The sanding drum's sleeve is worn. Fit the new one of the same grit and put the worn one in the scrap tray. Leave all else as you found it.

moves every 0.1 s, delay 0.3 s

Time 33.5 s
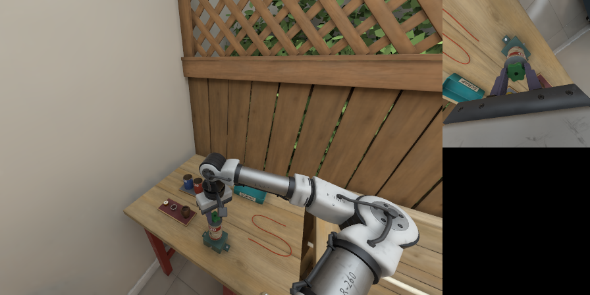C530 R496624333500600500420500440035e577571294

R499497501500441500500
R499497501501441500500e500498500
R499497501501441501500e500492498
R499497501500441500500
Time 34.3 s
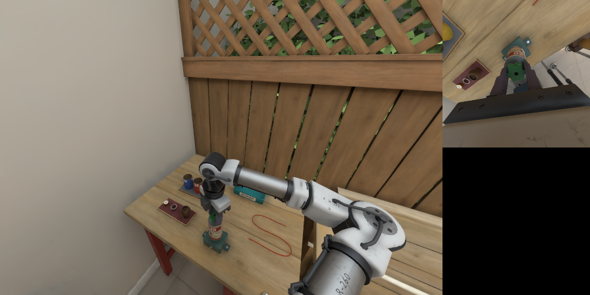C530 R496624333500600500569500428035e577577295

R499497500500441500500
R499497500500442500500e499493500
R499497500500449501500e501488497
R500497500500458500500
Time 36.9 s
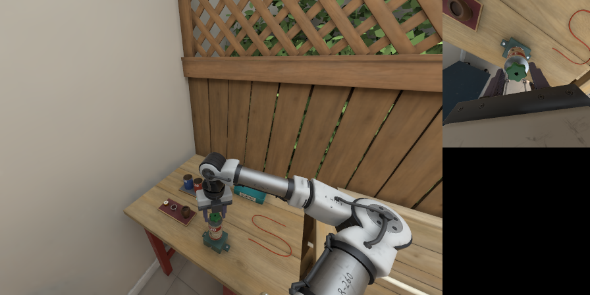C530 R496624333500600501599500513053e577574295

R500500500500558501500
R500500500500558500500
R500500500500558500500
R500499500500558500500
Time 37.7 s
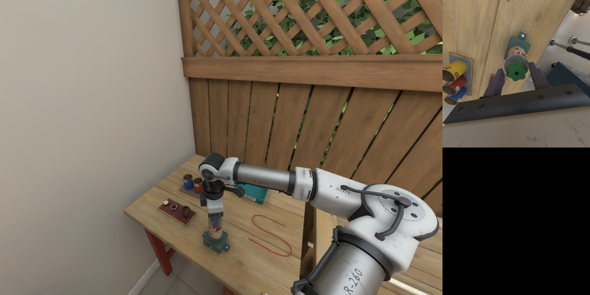C530 R496624333500600500502500400053e576561292

R500500500500559500500
R500500500500559501500e501503500
R500500500500558501500e501503500
R500500500500558500500e500500500
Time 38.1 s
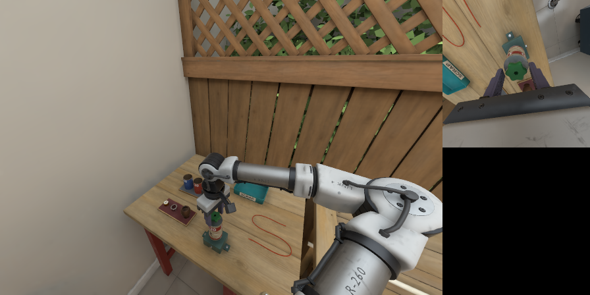C530 R496624333500600500426500432053e575556291

R500500500499558500500e500501501
R500500500500558500500
R500500500500558500500e501501500
R500500500500558500500e501503500
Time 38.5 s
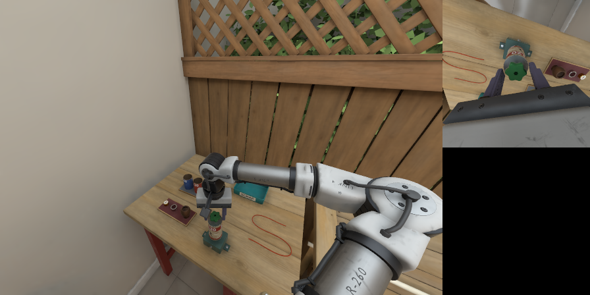C530 R496624333500600500401500511053e575556290

R500500500500554500500
R501500500500548500500e499495499
R500499500500534500500e502507502
R500500500500516500500
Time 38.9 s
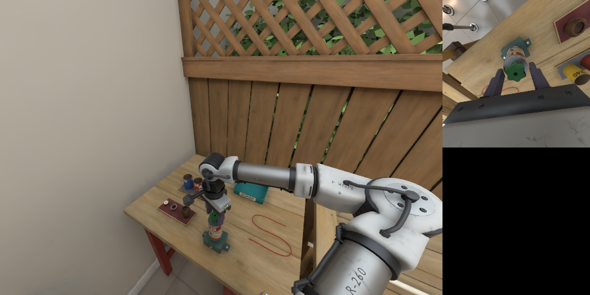C530 R496624333500600500441500581053e575556291

R500501500500504500500
R500500500
hold
R500500500500500500472
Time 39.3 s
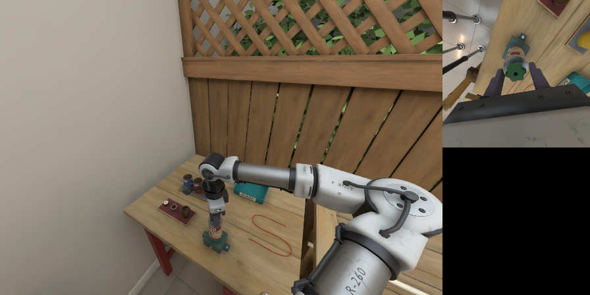C530 R496624333500600500478500597053e575557291

hold
hold
hold
hold
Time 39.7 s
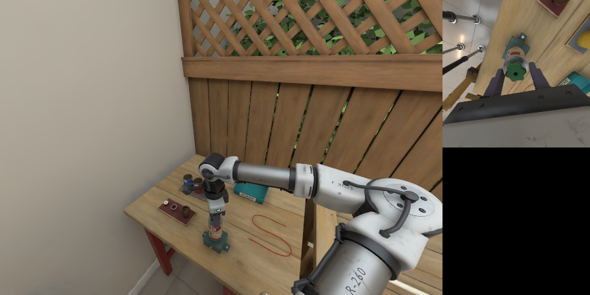C530 R496624333500600500478500598052e575557291

hold
R500499501500491500500
R500499501500476500500
R500498501500461500500e503516504
R500498501500451500500
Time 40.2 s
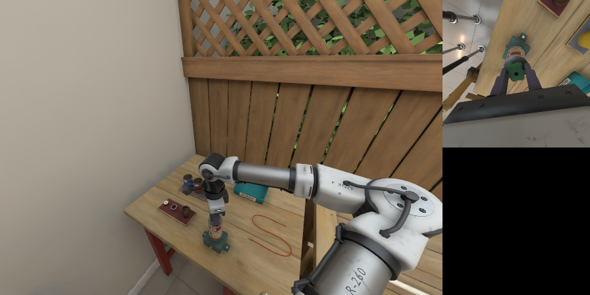C530 R496624333500600500478500597035e575557291

R500497501500445500500
R500497501500443500500
R500496501500443500500
R499496501500443500500
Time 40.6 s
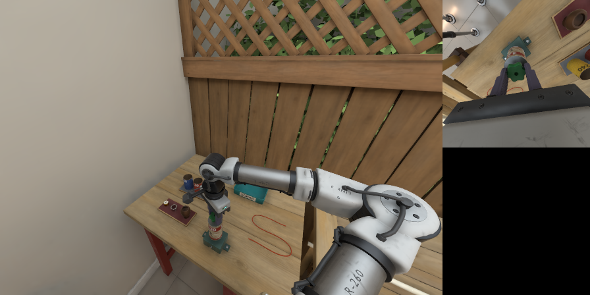C530 R496624333500600500434500575035e576562292

R499496501500443500500e501518505
R499496501500443500500
R499496501500443500500
R499496501500443500500
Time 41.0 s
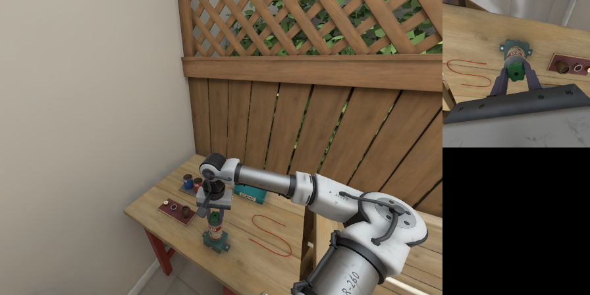C530 R496624333500600500400500503035e577568293

R499497501501443500500
R499497501501443500500
R499497501500442500500
R499497501501443500500e501496499
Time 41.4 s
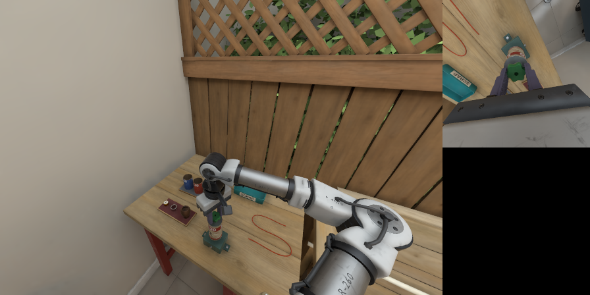C530 R496624333500600500430500429035e577575294

R499497501501443500500
R499497501501443500500
R499497501501443500500
R499497501501443500500e500492499
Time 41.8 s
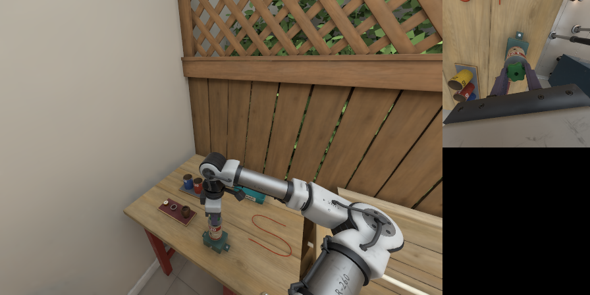C530 R496624333500600500505500400035e577578295

R499497500501443501500
R499497500501443501500
R499497500500447500500
R499497500500454501500e500489498
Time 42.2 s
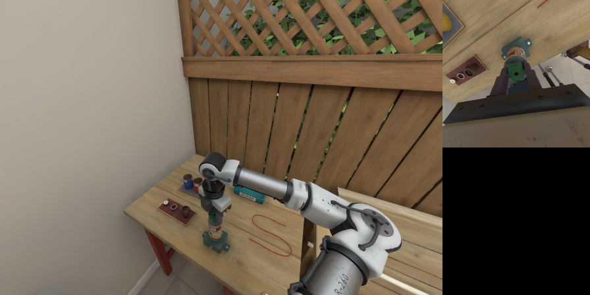C530 R496624333500600500577500436035e577578295

R499497500500467501500
R500497500500484500500
Re501498499
hold
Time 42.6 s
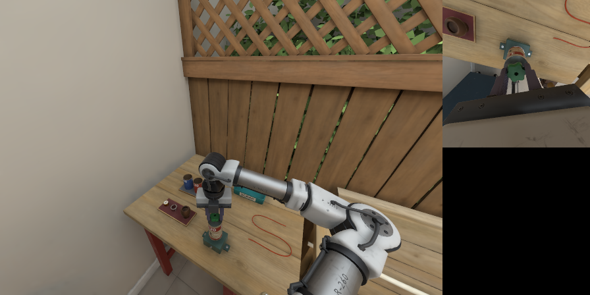C530 R496624333500600500600500506035e577578295

hold
R499489500500499500500
R496479501500498500500
R488483504500495500500
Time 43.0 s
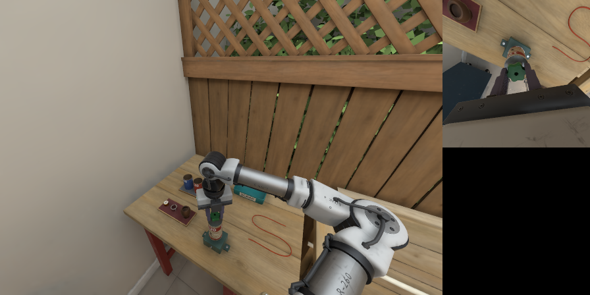C530 R496623333500600500598500520035e577576295

R478496507500491500500
R469511511500487500500
R464521512500484500500
R464529512500484500500
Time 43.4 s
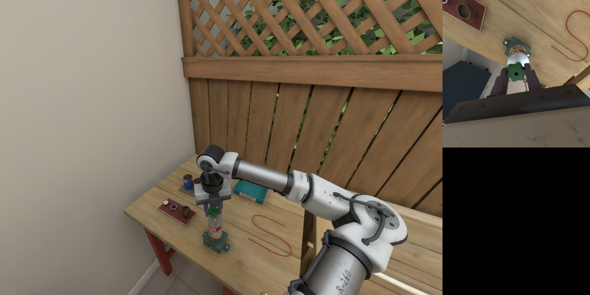C530 R494618334500600500597500524035e575573297

R466534511501485501500
R473540509501488501500
R480545506501491500500
R487548504500494500500
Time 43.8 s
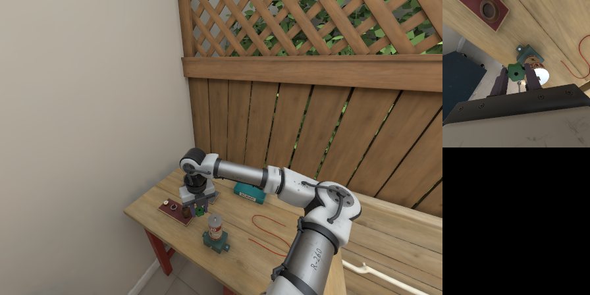C530 R480625339500600499590500543035e565576310

R492549502500496500500
R496546501
R499540500
R500529500
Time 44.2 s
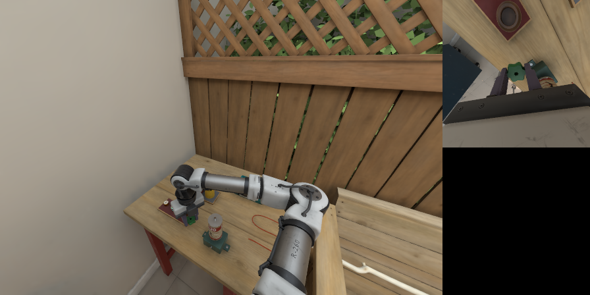C530 R471644342500600500583500556035e557585316

R500518500
R500508500
hold
hold
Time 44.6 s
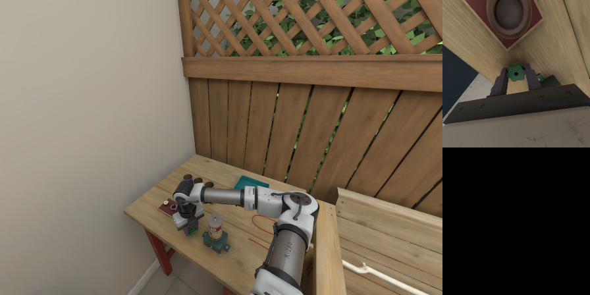C530 R470660342500600500582500557035e556593317

R501503500500500500536
hold
hold
hold
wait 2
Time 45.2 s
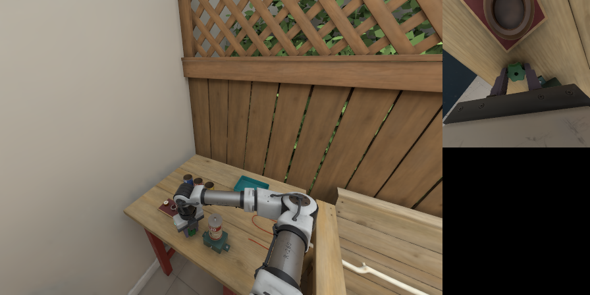C530 R470662342500600500582500557035e556593317

R500499500
hold
R500492500
R500478500e501493500
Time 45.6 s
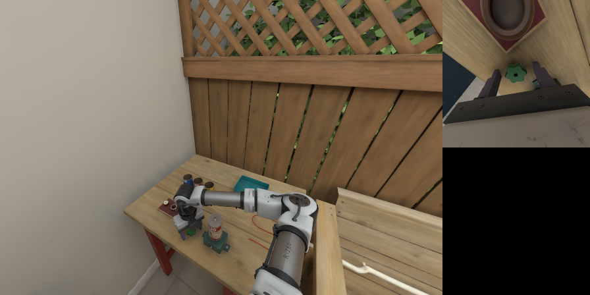C530 R470663342500600500582500557071e556594317

R500464500
R500454500
R503450499500501500500
R507449498500502500500
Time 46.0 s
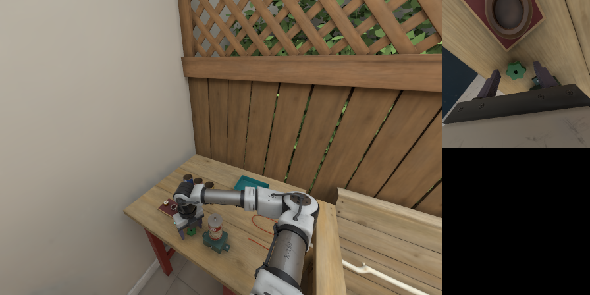C530 R470658342500600500582500557071e556592317

R515452495500505500500
R524456492499507500500
R533463489499509500500
R540471487500511500500
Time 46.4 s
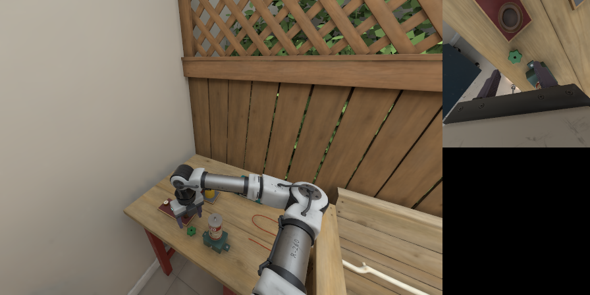C530 R471638341500600501583500556071e558581316

R540481487500512500500
R536489488499511500500
R527502492499508500500
R515516495
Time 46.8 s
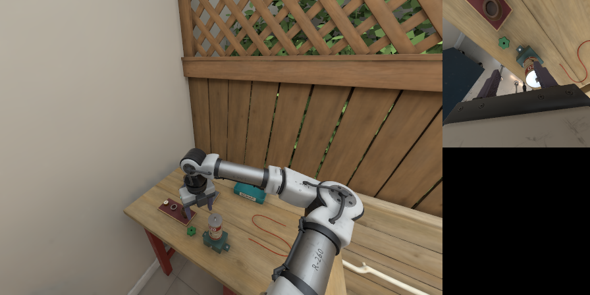C530 R484622337500600501589500545071e568574306

R506523498
R501520500
R500512500
hold
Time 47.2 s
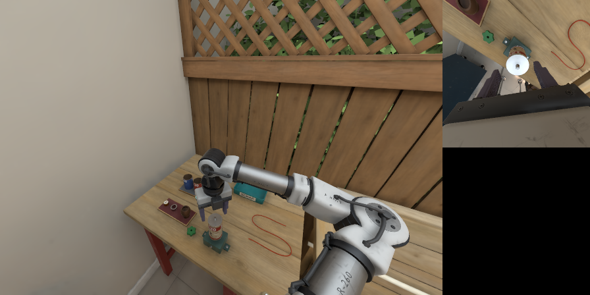C530 R495622333499600500594500534071e577575295

R500501500
R500500500500501500500
hold
R500500500
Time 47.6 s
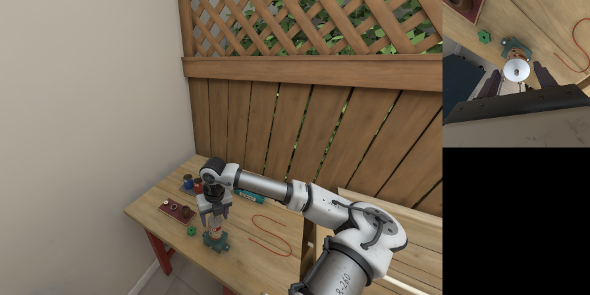C530 R496628333500600500594500534071e577578295

R500500500500500500470
hold
hold
hold
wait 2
